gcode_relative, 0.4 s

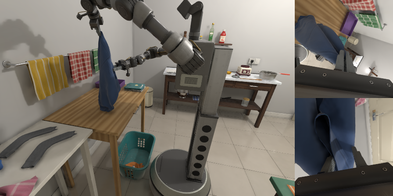R 602 15 456, 47 88 -9, -88 47 0, 44. L 674 13 695, 15 -62 -77, 18 -74 64, 3. Base. Camera 129 993 714, 18 -89 -42, -98 -21 2

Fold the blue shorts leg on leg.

T1 G91 G1 X-5.4 Y-5.6 Z-39.1 A0.0 B0.0 C-0.8 S44.5
T2 G91 G1 X0.0 Y0.0 Z0.0 A0.0 B0.0 C0.0 S0.4
